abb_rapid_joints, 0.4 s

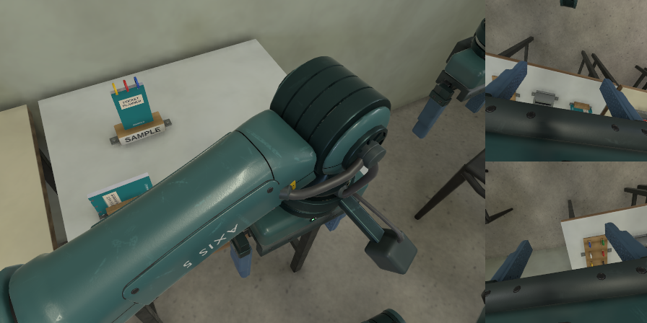R joints 84 45 -59 118 -81 115 -106, 375 -181 1103, 0 0 -100, 0 100 0, 110. L joints 105 50 -78 129 -67 102 -97, 312 165 1119, 0 0 -100, 0 100 0, 110. Torso joints 420. Base. Camera 201 292 1492, 51 -29 -81, -47 -88 2
T_ROB_R: MoveAbsJ [83.8,44.8,-59.4,118.0,-81.1,115.2,-105.9], vmax, fine, tool0;
T_ROB_R: g_MoveTo 110.0;
T_ROB_L: MoveAbsJ [105.4,49.6,-77.5,128.8,-66.6,102.0,-97.1], vmax, fine, tool0;
T_ROB_L: g_MoveTo 110.0;
Set_torso [420.1];
Set_base [0.0,0.0,0.0];

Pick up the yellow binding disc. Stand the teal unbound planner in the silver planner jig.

T_ROB_R: MoveAbsJ [83.8,44.6,-59.5,117.8,-81.2,115.2,-106.0], vmax, fine, tool0;
T_ROB_L: MoveAbsJ [105.3,49.7,-77.6,128.7,-66.7,102.0,-97.3], vmax, fine, tool0;
Set_base [42.0,22.8,-0.3];
